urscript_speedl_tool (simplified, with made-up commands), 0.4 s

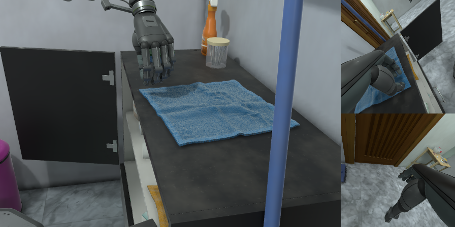R -255 292 -121, 0 100 0, 88 0 -47, 114, tips 18 -13 147, 25 124 148, 5 125 149, -15 125 145, -33 123 122. L -52 310 808, 2 100 -5, -35 5 93, 26, tips 18 -34 148, 25 -78 149, 5 -78 149, -15 -78 144, -33 -81 130. Camera 1162, 2 46 89, 100 -4 0

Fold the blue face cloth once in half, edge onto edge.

right: speedl(in_tool([0.000, 0.000, 0.000, 0.00, 0.00, 0.00]), a=5)
right: rq_move(0)
right: set_thumb([0.000, 0.000, 0.000])
right: set_index([0.000, 0.000, 0.000])
right: set_middle([0.000, 0.000, 0.000])
right: set_ring([0.000, 0.000, 0.000])
right: set_little([0.000, 0.000, 0.000])
left: speedl(in_tool([-0.005, 0.002, 0.055, 0.00, 0.02, -0.02]), a=5)
left: rq_move(196)
left: set_thumb([0.000, 0.000, 0.000])
left: set_index([0.000, 0.000, 0.000])
left: set_middle([0.000, 0.000, 0.000])
left: set_ring([0.000, 0.000, 0.000])
left: set_little([0.000, 0.000, 0.000])
